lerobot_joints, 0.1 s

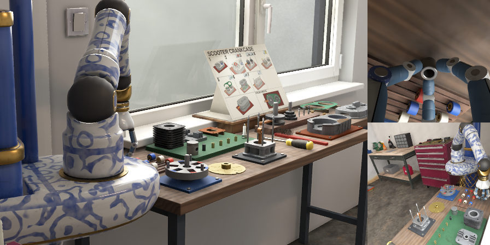R joints -60 52 5 84 -5 44 45, 299 480 24, -1 0 -100, 93 37 -1, 24, tips 0 -19 147, 18 10 147, -18 10 147. Torso joints 494. Base. Camera -354 -1316 567, 43 88 -22, 90 -44 1
{"j1.pos": -60.1, "j2.pos": 52.1, "j3.pos": 4.8, "j4.pos": 84.4, "j5.pos": -4.9, "j6.pos": 44.0, "j7.pos": 44.6, "grip.pos": 17, "thumb_x.pos": 0.0, "thumb_y.pos": -19.0, "thumb_z.pos": 146.6, "index_x.pos": 17.7, "index_y.pos": 9.9, "index_z.pos": 146.6, "middle_x.pos": -18.1, "middle_y.pos": 10.1, "middle_z.pos": 146.7, "t1.pos": 494.1, "forward.pos": 0.0, "left.pos": 0.0, "turn_left.pos": 0.0}

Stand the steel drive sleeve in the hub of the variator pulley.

{"j1.pos": -60.2, "j2.pos": 52.1, "j3.pos": 4.8, "j4.pos": 84.4, "j5.pos": -4.9, "j6.pos": 43.9, "j7.pos": 44.7, "grip.pos": 4, "thumb_x.pos": 0.0, "thumb_y.pos": -14.0, "thumb_z.pos": 146.6, "index_x.pos": 13.7, "index_y.pos": 8.0, "index_z.pos": 146.6, "middle_x.pos": -13.2, "middle_y.pos": 8.2, "middle_z.pos": 146.7, "t1.pos": 494.1, "forward.pos": -0.2, "left.pos": 0.0, "turn_left.pos": 0.0}
